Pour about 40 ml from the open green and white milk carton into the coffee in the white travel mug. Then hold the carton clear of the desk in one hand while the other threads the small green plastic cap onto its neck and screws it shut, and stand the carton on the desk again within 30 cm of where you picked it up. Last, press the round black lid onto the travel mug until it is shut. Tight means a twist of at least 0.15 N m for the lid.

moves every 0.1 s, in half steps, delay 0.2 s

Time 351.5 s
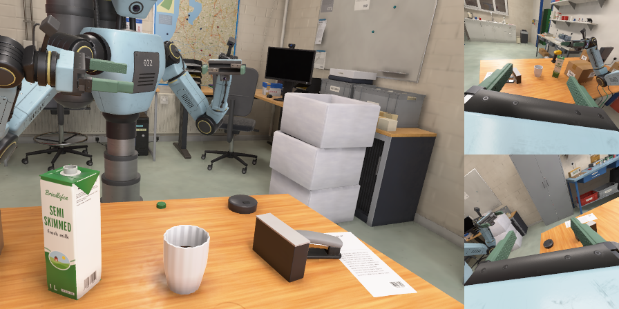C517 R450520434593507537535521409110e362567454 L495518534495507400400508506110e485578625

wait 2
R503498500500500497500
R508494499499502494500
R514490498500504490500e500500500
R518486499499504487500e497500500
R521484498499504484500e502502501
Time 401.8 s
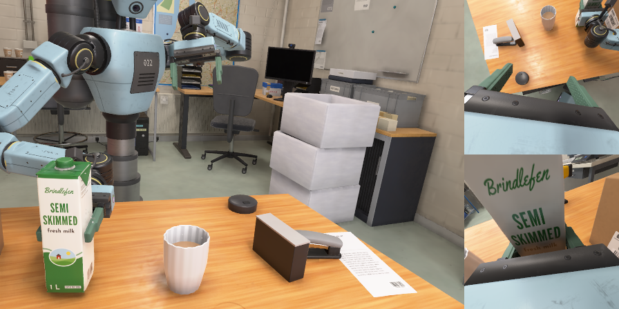C517 R436585383508517402400500492066e359565453 L477523490513578439402519502110e508498586

R500502503 L477440508477482518500
L478446506478482516500
L485460504483486513500
L490476503489492509500
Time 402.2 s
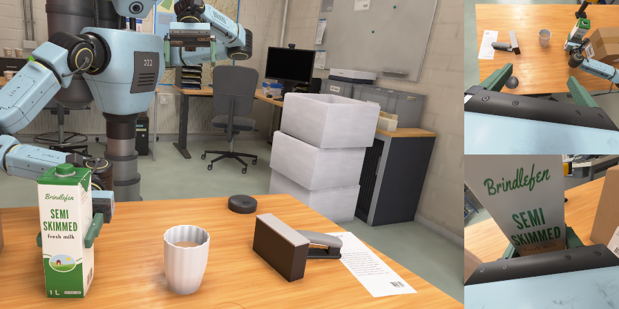C517 R436586383508517402400500492066e359566454 L473512491513569429401506488110e508497588

L496488502
hold
hold
L500500500
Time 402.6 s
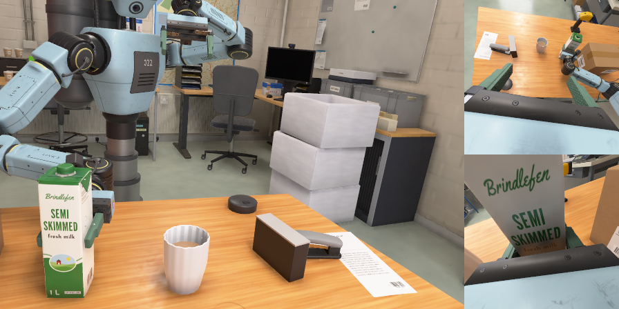C517 R436586383508517402400499492066e359566454 L471507492513564424402500483110e508496589

hold
hold
R500502500503500500540
R500502500503500500540
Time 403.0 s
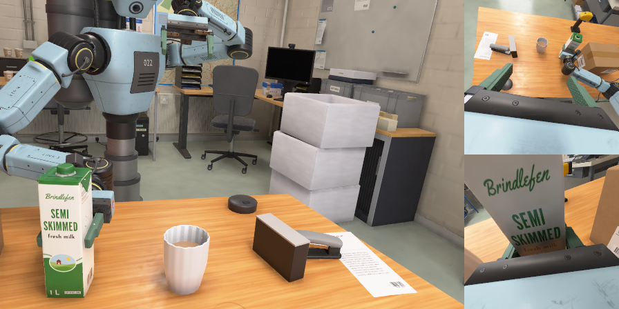C517 R436586383508517402400499492066e359566454 L471507492513564425402500483110e508496589

R500502500501500498539
hold
hold
hold
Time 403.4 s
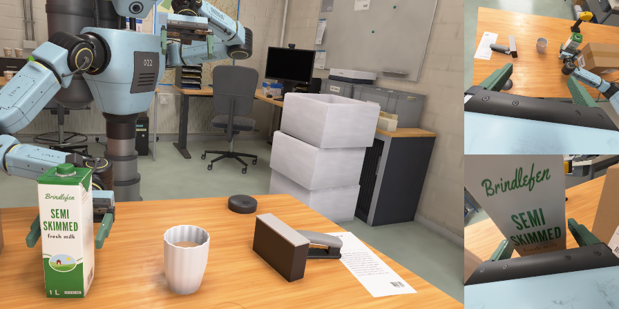C517 R436587383508518402400500492110e359566454 L471507492513564425402500483110e508496589

R500498507
R498492516
R497484535
R495474554
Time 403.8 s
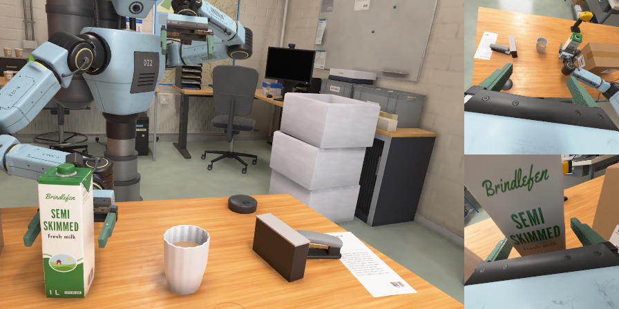C517 R436586384508518402400500492110e359566454 L471507492513564425402500483110e508496589

R502466566
R509460569
R526462569502498501500
R544468569503496502500
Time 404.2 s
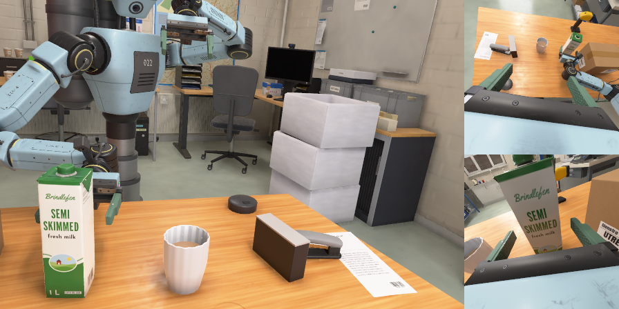C517 R436580396508518402400500492110e357566456 L471507492513564425402500483110e508496589

R557484571505492504500
R566504576509488504500
R571516579512484504500
R573520580514482505500
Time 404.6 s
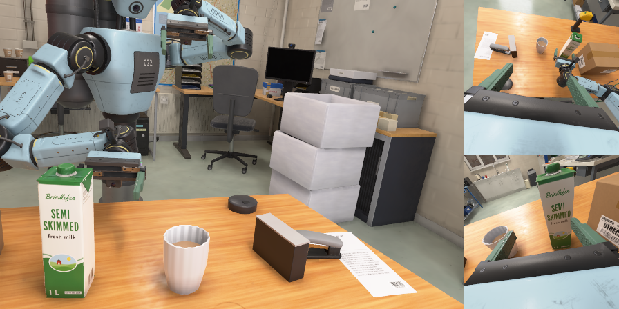C517 R446575412512522403401499487110e364571457 L471507492513564425402500483110e508496589

R573522580514482505500
R573522580514482505500
R571522579514484505500
R570524581514484505500
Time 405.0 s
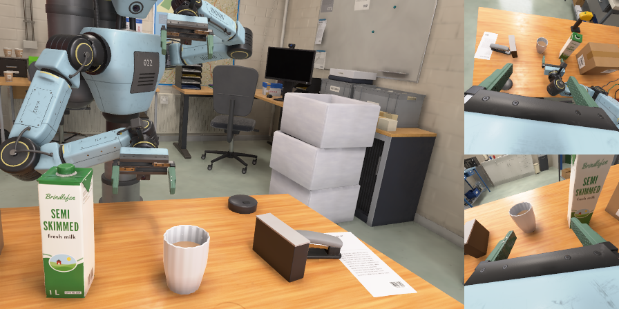C517 R461580429523532408403497475110e377579462 L471507492513564425402500483110e508496589

R571524582514482505500
R571522582514482505500
R571522582514482505500
R571522582514482505500
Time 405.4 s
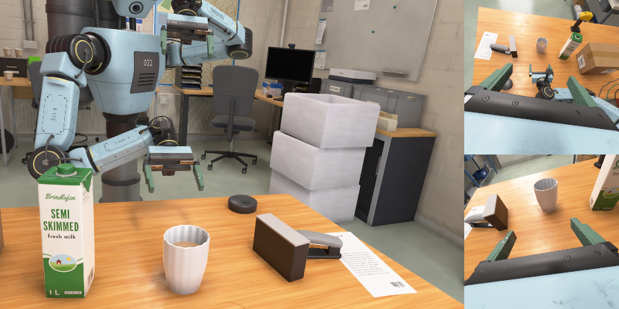C517 R479585450534543416408496461110e394586472 L471507492513564425402500483110e508496589

R571522582514482505500
R570522584514484505500
R570522584514484505500
R569522582514482505500
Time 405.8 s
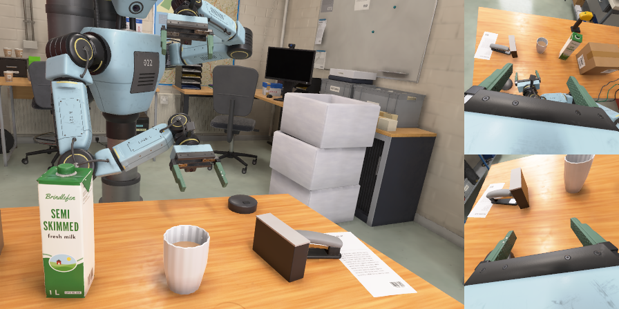C517 R495590468542553426414497449110e407588482 L471507492513564425402500483110e508496589

R568522580514482505500
R565520577514484505500
R553516566512486504500
R537512547508490503500
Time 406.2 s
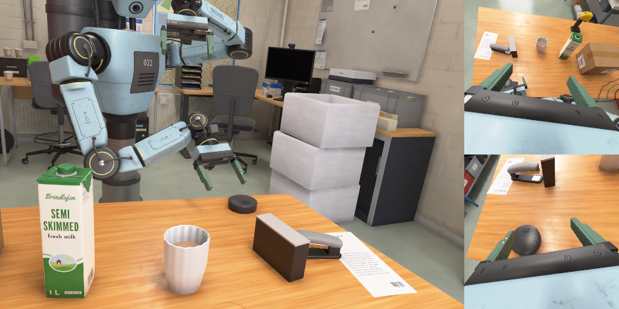C517 R508595483547560436420498440110e417587489 L471507492513564425402500483110e508496589

R521506525504494501500e513498519
hold
hold
hold
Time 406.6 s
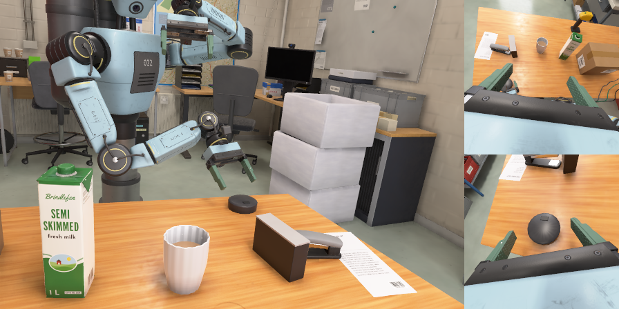C517 R515597492550564442424500435110e423586496 L471507492513564425402500483110e508496589

hold
R500502500
R500502497
R500502497
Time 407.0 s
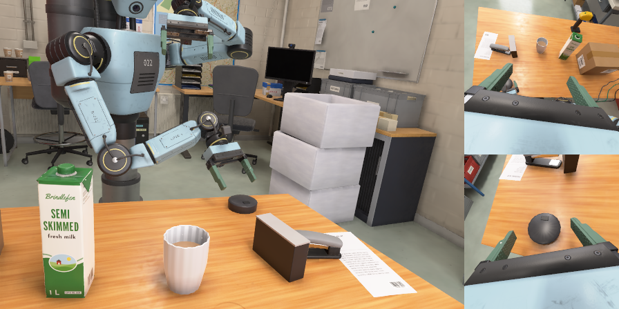C517 R515597492550564442424500435110e423586495 L471507492513564425402500483110e508496589

hold
hold
R505516494500500500495
R509534484
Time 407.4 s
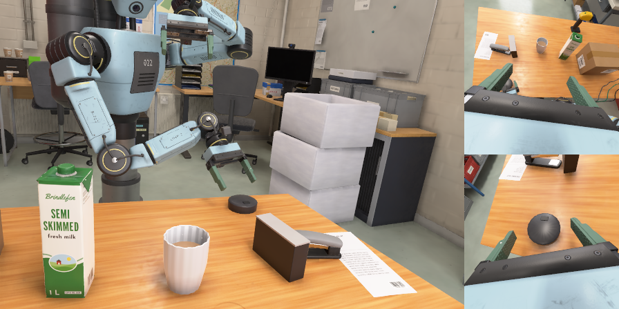C517 R515597492550564442424500435110e423586495 L471507492513564425402500483110e508496589

R514548478
R515550479
R511538485
R506520492
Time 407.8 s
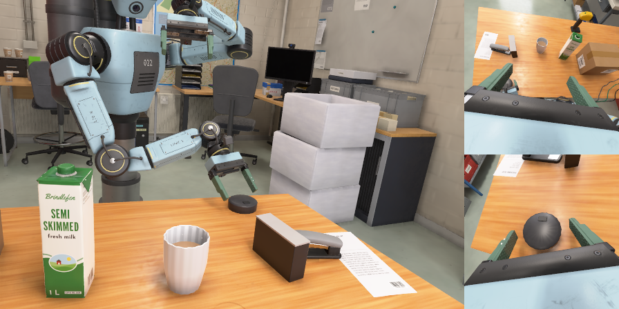C517 R518606487550564442424500435105e422586494 L471507492513564425402500483110e508496589

R502508497
hold
hold
hold
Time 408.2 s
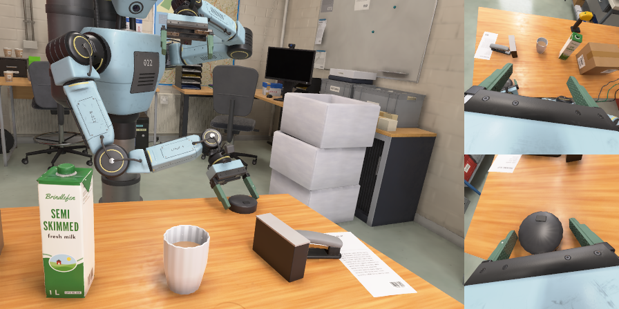C517 R519609486550564442424500435105e422586493 L471507492513564425402500483110e508496589

hold
hold
hold
R502500501500500500497
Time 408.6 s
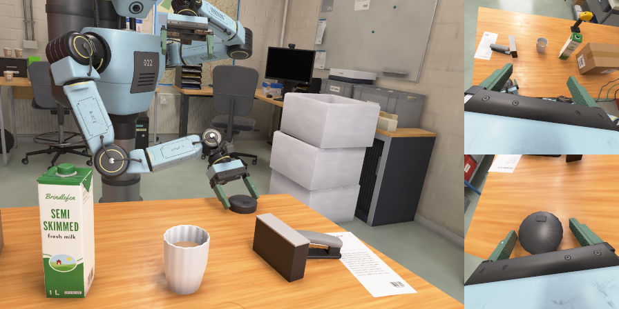C517 R518609486550564442424500435105e422586493 L471507492513564425402500483110e508496589

R502500501500500500496
hold
R499500502500500500497
hold
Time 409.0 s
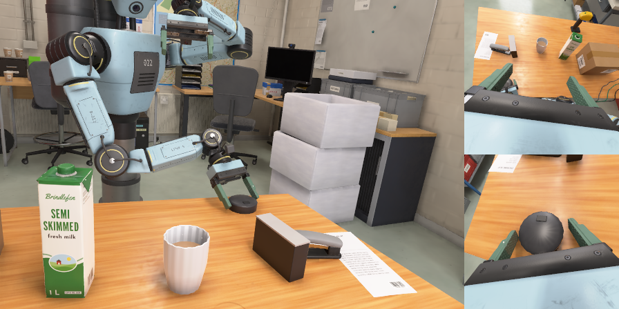C517 R519609486550564442424500435101e422586494 L471507492513564425402500483110e508496589

R500500500500500500497
hold
R500500500500500500497
hold
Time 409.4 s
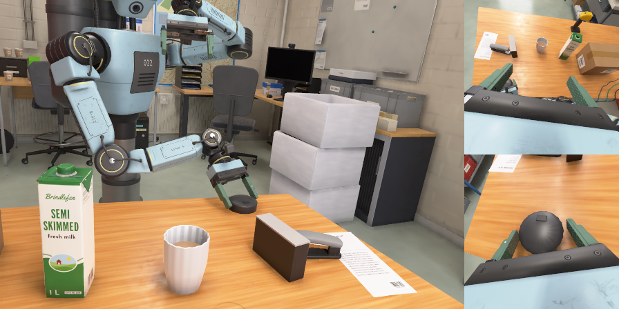C517 R519609487550564442424500435095e422586494 L471507492513564425402500483110e508496589

R500500500500500500497
hold
R500500500500500500497
hold
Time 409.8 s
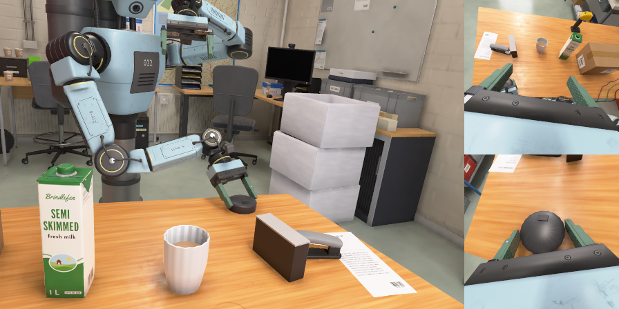C517 R519609487550564442424500435089e422586494 L471507492513564425402500483110e508496589

R500500500500500500497
hold
hold
R500494500
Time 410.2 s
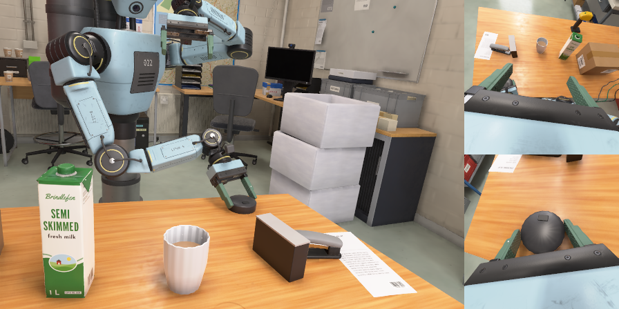C517 R519609487550564442424500435084e422586494 L471507492513564425402500483110e508496589

R500486500500500500497
R496472495500500500496
R492458484
R482448467
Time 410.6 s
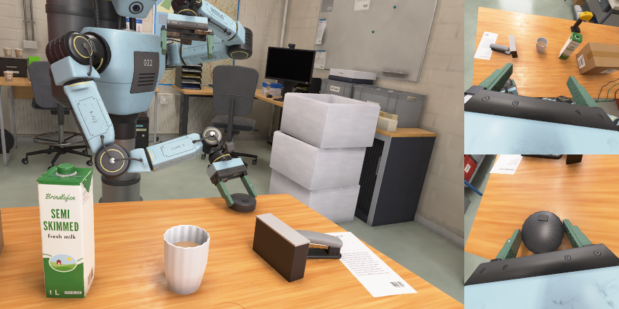C517 R518606486550564442424500435081e422586493 L471507492513564425402500483110e508496589

R471446449
R460446436
R456448428e468498452
R454448424e468496452
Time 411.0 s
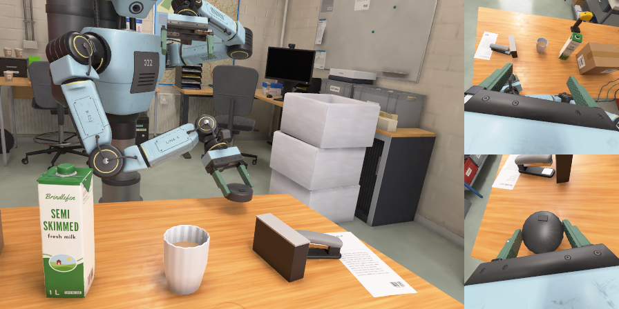C517 R513595478550564442424500435080e420586488 L471507492513564425401500483110e508496589

R454448424e468490449
R455448423497500500500e468486449
R455450423
R454458421500500500500
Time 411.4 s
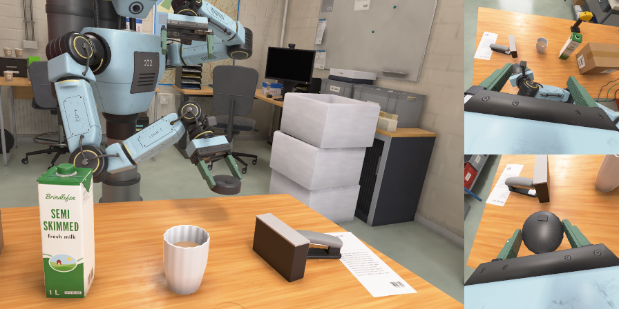C517 R503584462550564442424501435080e413584477 L471507492513564424401500483110e508496589

R452470420
R450484416e444486459
R448496412e436486463
R448502412e430484464
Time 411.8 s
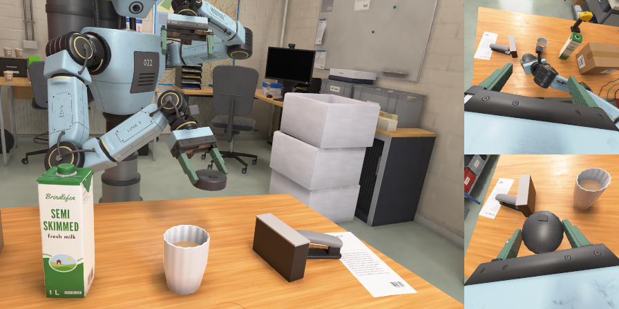C517 R491576442550564442424500435080e401580463 L471507492513564425401500483110e508496589

R448502412e430480466
R448502415e433478473
R450504419e438478477
R460504433e450480483
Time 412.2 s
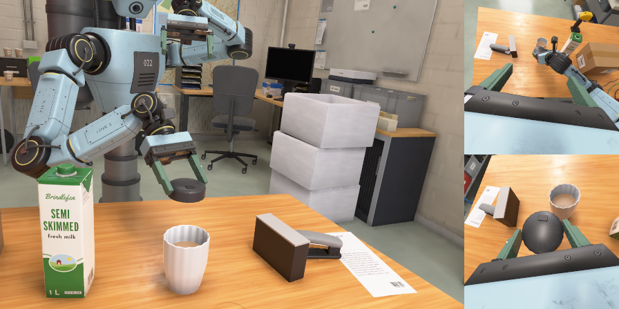C517 R480576423550565442424500434080e386576456 L471507492513564424401500483110e508496589

R471502454e468486489
R485500474e482492494
Re492498497
hold
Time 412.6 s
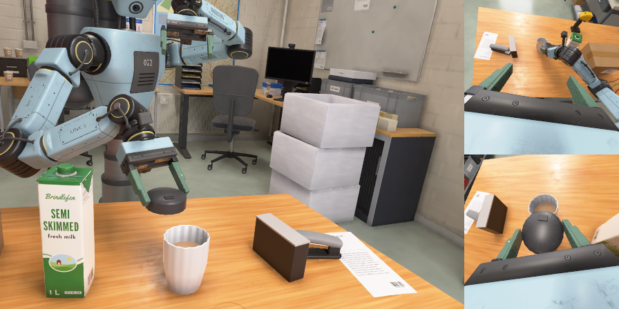C517 R474576412550564442424500434080e379573454 L471507492513564425401500483110e508496589

hold
hold
R509500487
R522500474
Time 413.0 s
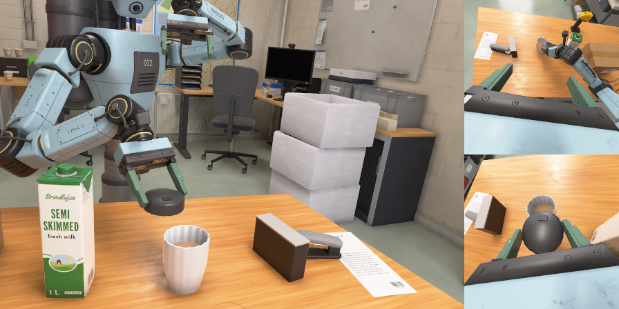C517 R473577412550564442424500435080e378572453 L471507492513564425402500483110e508496589

R537500456
R547500443e548490485
R547502440e551490488
R542506449e543490492
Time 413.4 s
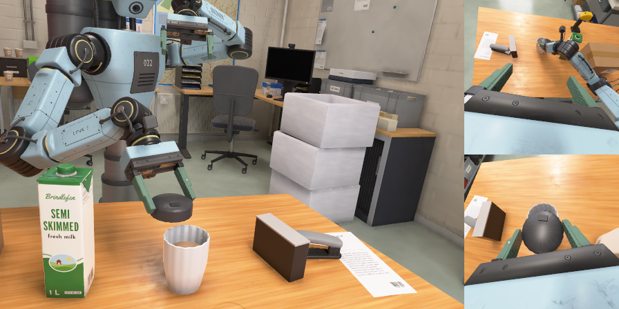C517 R480577402550565442424500435080e386570450 L471507492513564425402500483110e508496589

R526510467498498499500e527494497
R512518487
R504520495
R501516498
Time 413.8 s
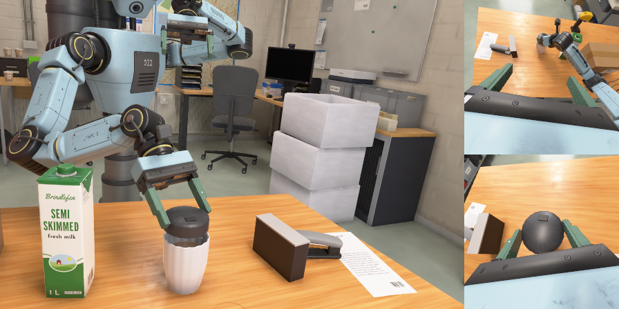C517 R486578395550564442425500434082e392569449 L471507492513564425402500483110e508496589

R500512500
R499508502
R500504500500500500509
hold
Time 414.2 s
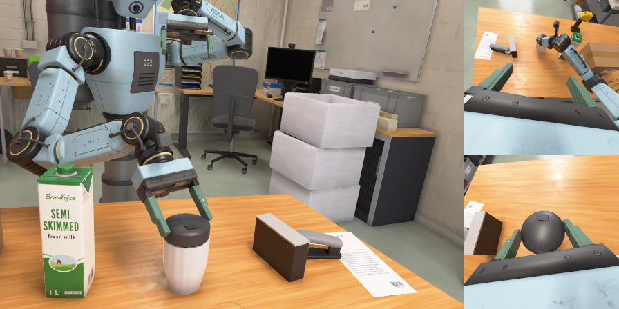C517 R487582395551564442425500434084e392570450 L471507492513564425402500483110e508496589

R500500500500500500509
hold
R500500500500500500509
R500500500
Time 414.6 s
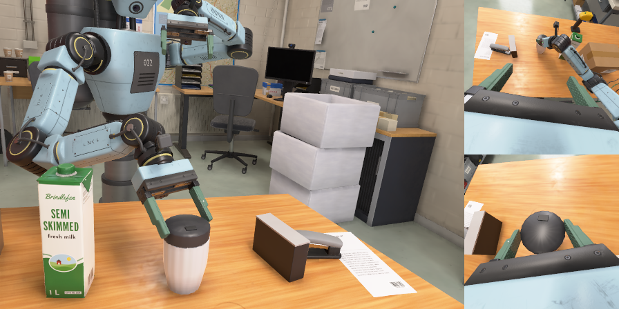C517 R487582395551564442425500434086e392570450 L471507492513564425402500483110e508496589

hold
hold
R499500502500500500492
hold
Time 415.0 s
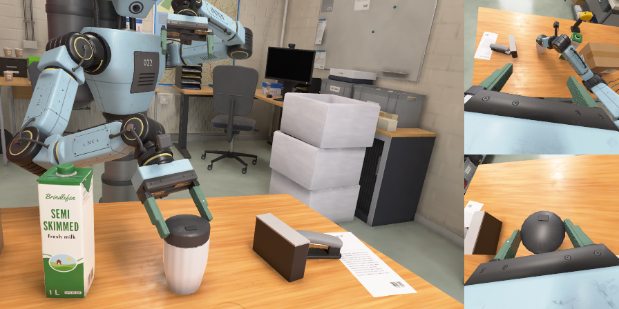C517 R487582395551564442425500434086e392570450 L471507492513564425402500483110e508496589

R500504500
R502510501
R502514501
R503520500
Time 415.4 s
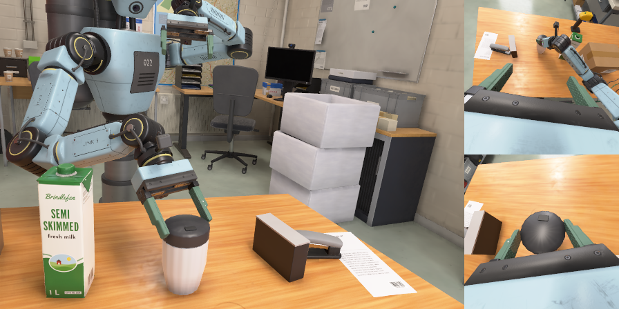C517 R487582395551564442425500434085e391570450 L471507492513564425402500483110e508496589

R503528500
R503534500
R503540500
R504542498
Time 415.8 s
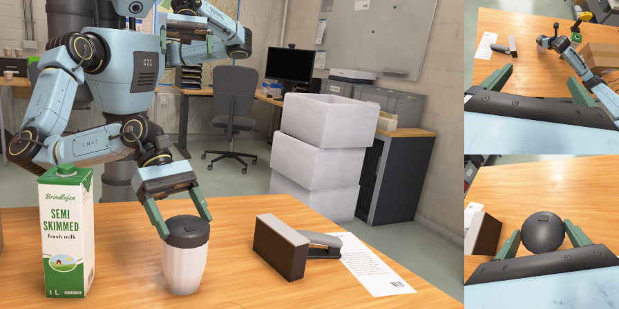C517 R487583395552562441425500434085e391570451 L471507492513564424402500483110e508496589

hold
hold
R503534500
R502524501
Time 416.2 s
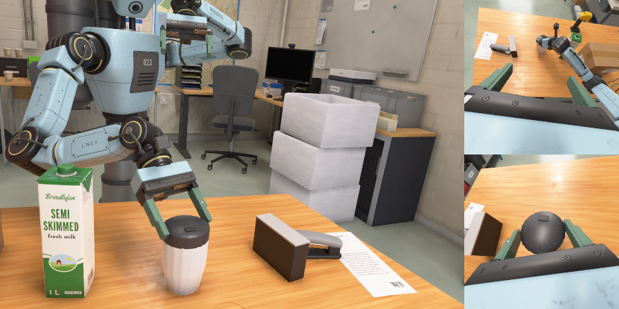C517 R487583395552561440425500434085e391570451 L471507493513564424401500483110e508496589

R502512501
R500500503
R500496503e510500500
R500492503
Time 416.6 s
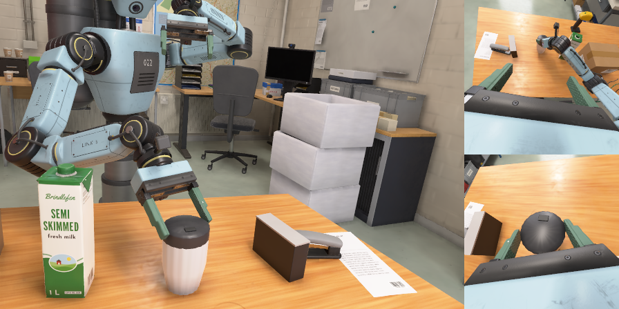C517 R487583395551563442425500434085e391570450 L471507492513564425402500483110e508496589

hold
hold
hold
R500500500
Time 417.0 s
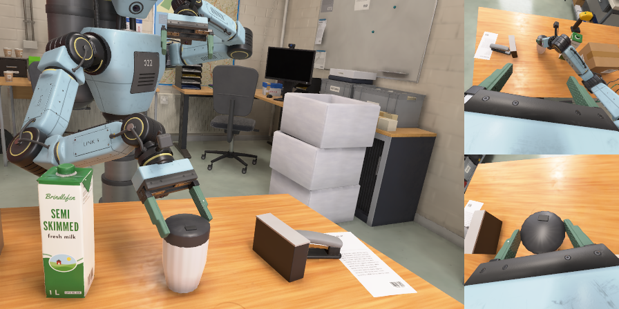C517 R487582395550565443425500434085e392570450 L471507492513564425402500483110e508496589

R500502500
R500506500
R500504500500500500525
R499504502
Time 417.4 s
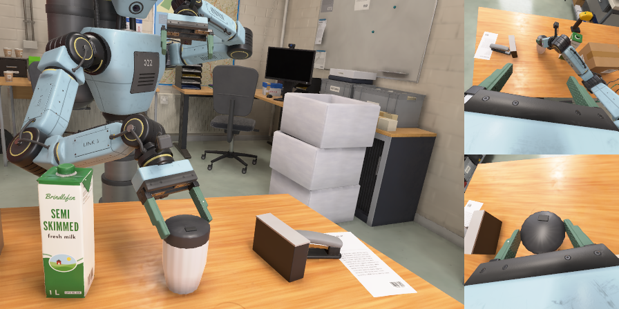C517 R487583395551564442425500434085e392570450 L471507492513564425402500483110e508496589

hold
hold
hold
R498494503
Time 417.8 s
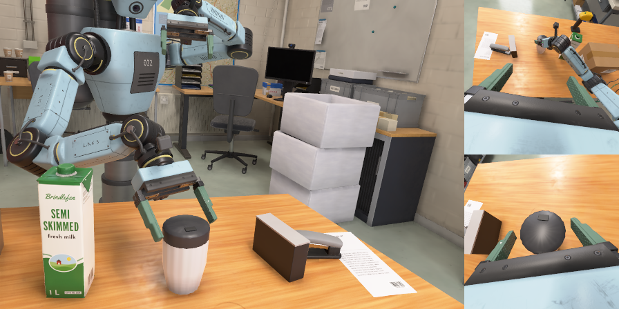C517 R487583395551564443425500434110e392570450 L471507492513564425401500483110e508496589

R492482507
R485466514
R481452523
R472440532
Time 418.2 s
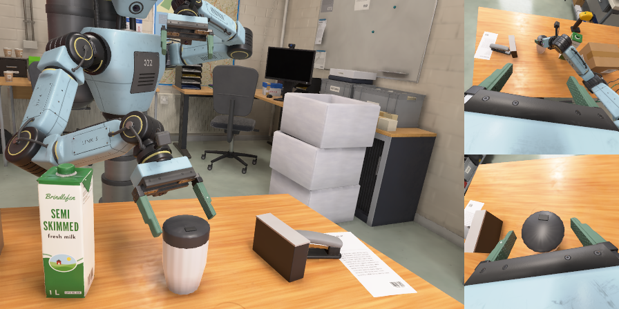C517 R485579397551564442425500434110e390569450 L471507492513564425401500483110e508496589

R467434538e484490491
R466434540e486492492
R467442538e487488491
R473456530e491490491
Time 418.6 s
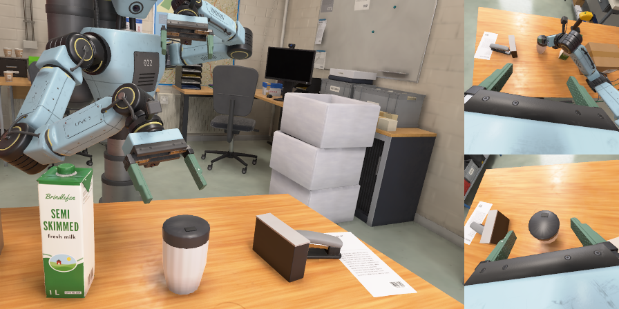C517 R479567403551564442425500434110e387567448 L471507492513564425401500483110e508496589

R481472519
R493488510
R499496502
hold
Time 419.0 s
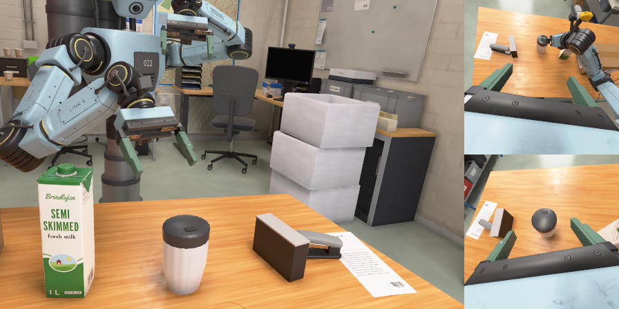C517 R474558409551564442425500434110e385565446 L471507492513564425402500483110e508496589

hold
hold
hold
hold
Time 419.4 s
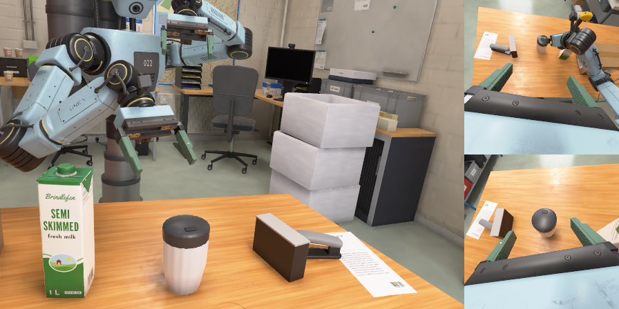C517 R474558409551564442425500434110e385565446 L471507492513564425402500483110e508496589

hold
hold
hold
hold
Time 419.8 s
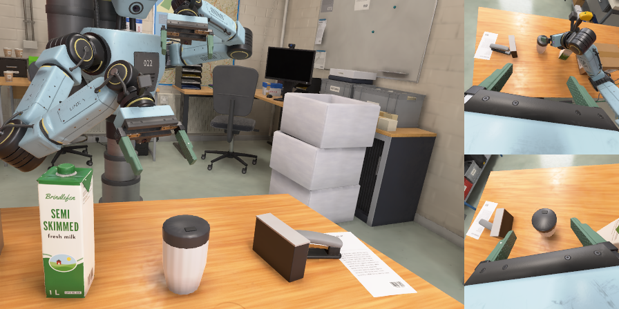C517 R474558409551564442425500434110e385565446 L471507492513564425402500483110e508496589

hold
hold
hold
hold
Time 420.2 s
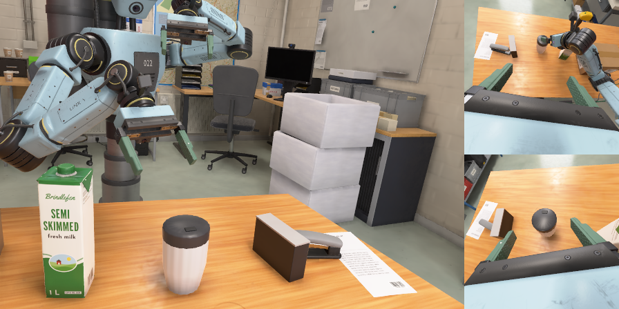C517 R474558409551564442425500434110e385565446 L471507492513564425402500483110e508496589

hold
hold
hold
hold
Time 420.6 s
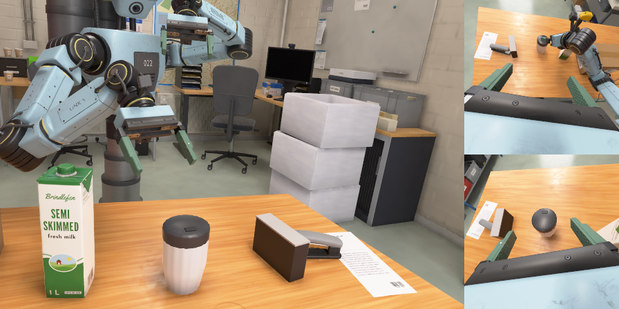C517 R474558409551564442425500434110e385565446 L471507492513564425402500483110e508496589

done
